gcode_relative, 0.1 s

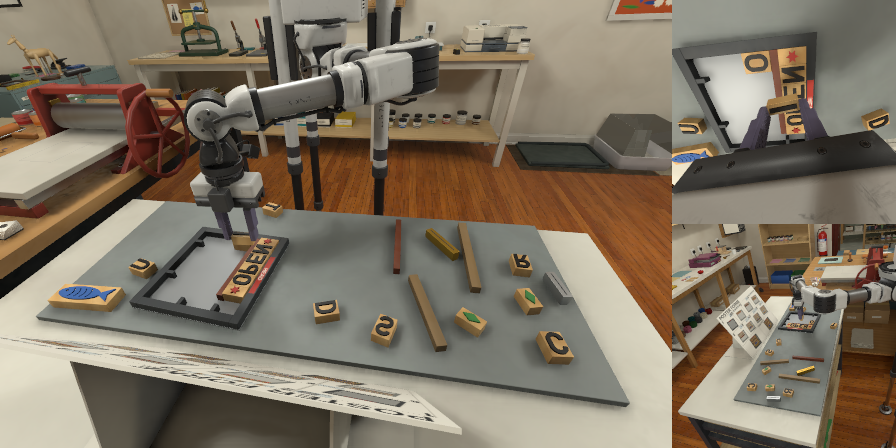R 718 -76 102, 0 0 -100, -5 100 0, 41. Base. Camera 1160 204 469, -79 -16 -59, -17 98 -4

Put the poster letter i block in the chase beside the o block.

G91 G1 X-7.2 Y-9.2 Z-7.3 A0.1 B-0.1 C-2.0 S33.1
